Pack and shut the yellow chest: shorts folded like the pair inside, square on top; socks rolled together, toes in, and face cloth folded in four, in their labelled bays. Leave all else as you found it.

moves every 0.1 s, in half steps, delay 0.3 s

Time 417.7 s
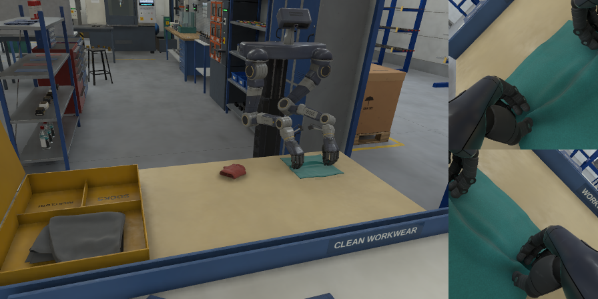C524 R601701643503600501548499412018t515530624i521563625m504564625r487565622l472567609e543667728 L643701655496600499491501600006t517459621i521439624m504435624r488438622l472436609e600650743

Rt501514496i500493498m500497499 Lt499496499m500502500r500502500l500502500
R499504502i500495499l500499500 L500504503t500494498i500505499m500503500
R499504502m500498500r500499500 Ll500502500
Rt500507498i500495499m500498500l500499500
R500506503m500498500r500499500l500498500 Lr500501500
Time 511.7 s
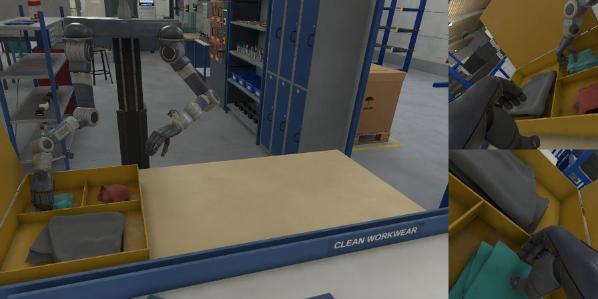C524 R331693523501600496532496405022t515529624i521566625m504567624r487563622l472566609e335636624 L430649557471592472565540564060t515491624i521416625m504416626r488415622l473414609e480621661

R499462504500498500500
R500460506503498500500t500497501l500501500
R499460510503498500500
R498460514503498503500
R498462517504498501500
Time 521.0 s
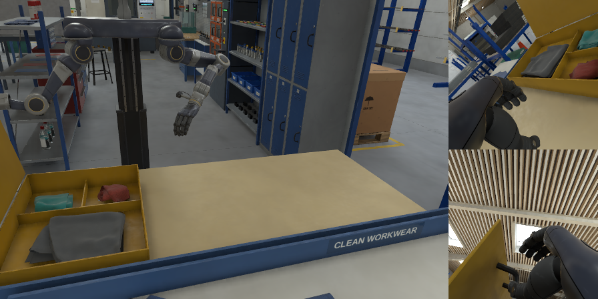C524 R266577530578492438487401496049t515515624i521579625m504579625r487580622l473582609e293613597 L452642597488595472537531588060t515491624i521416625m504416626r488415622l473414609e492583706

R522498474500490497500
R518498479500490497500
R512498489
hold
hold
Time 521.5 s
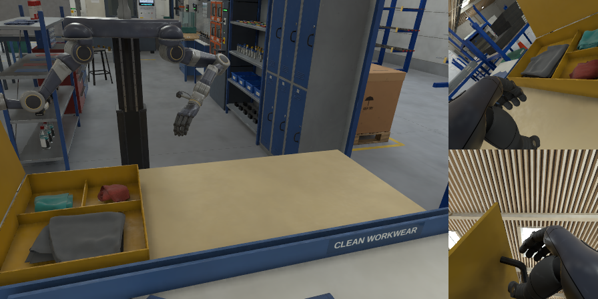C524 R272576522584489447484401495049t515515624i521579625m504579625r487580622l473582609e292609591 L452642597488595472537531588060t515491624i521416625m504416626r488415622l473414609e492583706

hold
hold
R499500502t500504500i500496500m500496500r500495500l500497500
R497500500t500505500i500495500m500495500l500496500
R496500502498500499500i500495500m500495500r500494500l500496500
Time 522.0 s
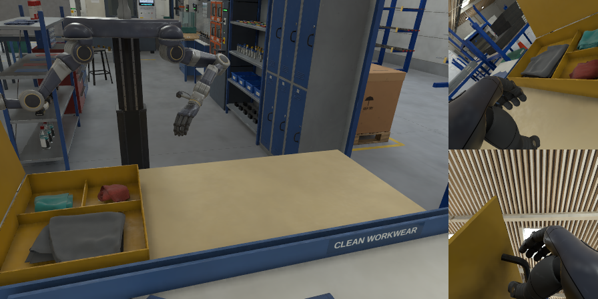C524 R273576521585488448483402495049t515515624i521579625m504579625r487580622l473582609e293609591 L452642597488595472537531588060t515491624i521416625m504416626r488415622l473414609e492583706

Rt500504500i500495500m500495500r500494500l500496500
Rt500504500i500494500m500495500r500494500l500496500
Rt500504500i500495500m500495500r500494500l500496500
Rt500504500i500494500m500495500r500494500l500496500
Rt500504500i500494500m500495500r500494500l500495500
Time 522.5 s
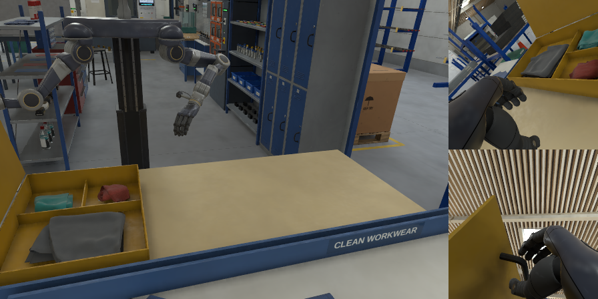C524 R272577521585488448483402495037t515521624i521572626m504572625r487572622l473576609e292608591 L452642597488595472537531588060t515491624i521416625m504416626r488415622l473414609e492583706

Rt500504500i500494500m500495500r500494500l500495500
Rt500505500i500494500m500495500r500494500l500495500
Rt500505500i500494500m500495500r500494500l500495500
Rt500505500i500494500m500495500r500494499l500495500
Rt500505500i500494500m500495500r500494499l500495500
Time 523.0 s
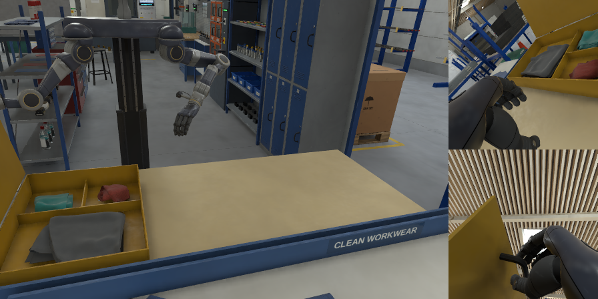C524 R272576521585488448483402495022t515527624i521563626m504564625r487562622l472569609e292608591 L452642597488595472537531588060t515491624i521416625m504416626r488415622l473414609e492583706

Rt500505500i500494500m500500499r500494500l500494500
Rt500505500i500494499l500494500
Rt499505500l500494500
Rt499505500i500498500l500494500
Rt500505500i500499500
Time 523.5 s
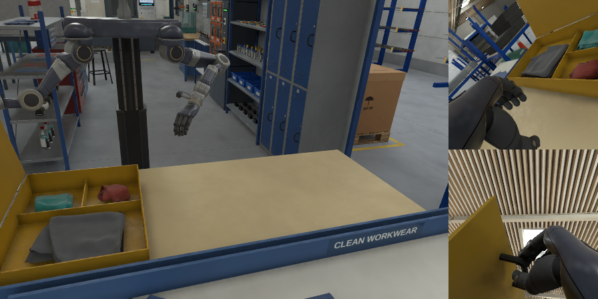C524 R272576521585488448483402495008t516534625i521554626m504561626r487553622l472560609e292608591 L452642597488595472537531588060t515491624i521416625m504416626r488415622l473414609e492583706

Rt500501499i500497499
Rt501514495i499489496m500497499
Rt503526488i498483493m500493498
Rt504533483i498480490m500491496
Rt504531483i498480490r500499500
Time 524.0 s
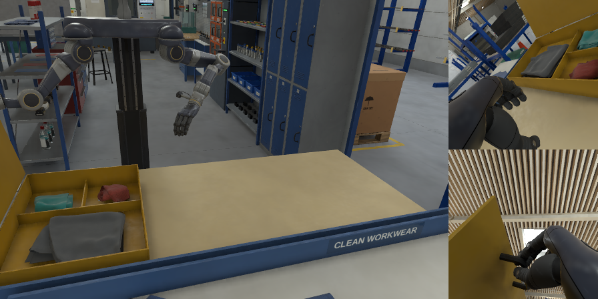C524 R272576521585488448483402495002t515540624i522553626m504561625r487551622l472553609e292608591 L452642597488595472537531588060t515491624i521416625m504416626r488415622l473414609e492583706

R505498504m500491496r501498499l500499500
R513494506500500503500
R523492510499498507500t503530484
R532490515498498509500e512518511
R539488516496498510500e514522512
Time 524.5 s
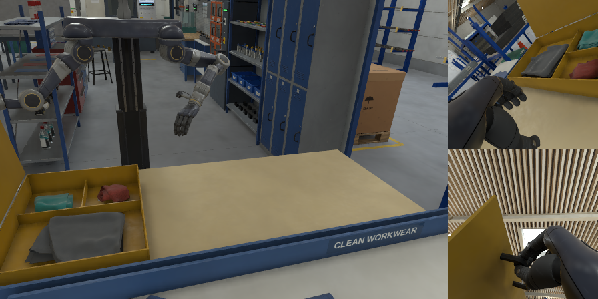C524 R273576521584489447483402495000t516542623i521551625m503559624r487552622l472552609e293610591 L452642597488595472537531588060t515491624i521416625m504416626r488415622l473414609e492583706

R542488518496498510500
R544488517495498512500
R544490517495498512500
R547490519495498512500
R551492521497498513500
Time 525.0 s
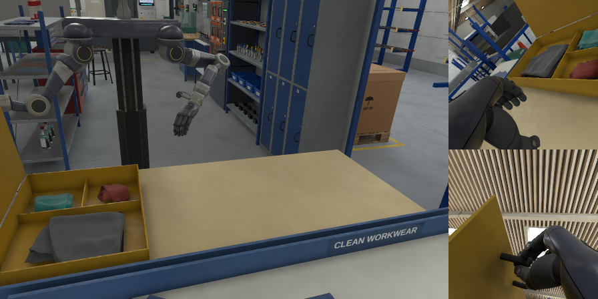C524 R282574523585495447492400497000t516542623i521551625m503559624r487552622l472552609e298615594 L452642597488595472537531588060t515491624i521416625m504416626r488415622l473414609e492583706

R554492520495498515500
R554494520495498515500
R554496520495498515500t502530484i498482491m501491496r500497499
R554498520495498515500
R554498520495498515500
